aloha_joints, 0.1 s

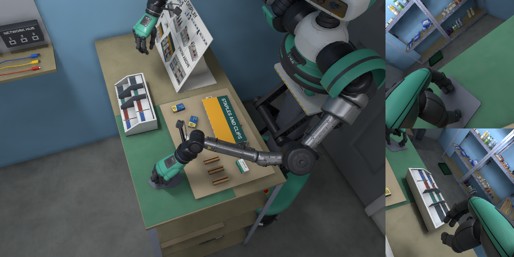R joints 124 64 -123 89 113 -47 -17, 569 -321 1049, 1 1 -100, 85 53 1, 17, tips 15 31 124, 23 63 125, 7 63 125, -10 40 66, -21 38 59. L joints 52 24 -43 74 25 -68 35, 648 168 880, 0 1 -100, -100 -5 0, 40, tips 16 -19 125, 23 -74 125, 6 -75 125, -10 -40 67, -21 -39 60. Torso joints 293. Base. Camera 756 674 1926, -21 -53 -82, -94 34 3
[0.900, 0.420, -0.756, 1.294, 0.433, -1.190, 0.610, 0.42, 0.016, -0.019, 0.125, 0.023, -0.074, 0.125, 0.006, -0.075, 0.125, -0.010, -0.040, 0.067, -0.021, -0.039, 0.060, 2.158, 1.124, -2.154, 1.546, 1.965, -0.823, -0.291, 0.18, 0.015, 0.031, 0.124, 0.023, 0.063, 0.125, 0.007, 0.063, 0.125, -0.010, 0.040, 0.066, -0.021, 0.038, 0.059, 0.293, 0.000, 0.000, 0.000]

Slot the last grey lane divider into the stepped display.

[0.889, 0.452, -0.739, 1.290, 0.465, -1.164, 0.568, 0.43, 0.014, -0.018, 0.124, 0.023, -0.074, 0.125, 0.006, -0.074, 0.125, -0.010, -0.040, 0.066, -0.021, -0.039, 0.060, 2.157, 1.121, -2.154, 1.543, 1.966, -0.823, -0.291, 0.19, 0.015, 0.031, 0.124, 0.023, 0.063, 0.125, 0.006, 0.063, 0.125, -0.010, 0.040, 0.066, -0.021, 0.039, 0.059, 0.292, 0.000, 0.000, 0.000]
